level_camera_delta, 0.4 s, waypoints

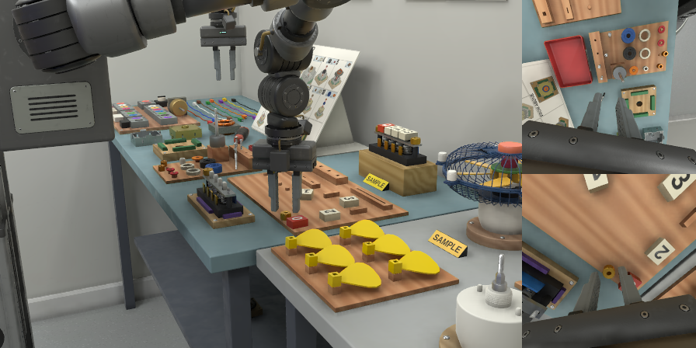R 33 388 1109, 0 100 0, 96 0 -27, 30. L -95 201 1569, 0 100 0, -100 0 1, 24. Base. Camera 1274, -1 28 96, 100 3 0

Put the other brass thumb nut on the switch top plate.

R500511500500500500500 L500500500 B500500500
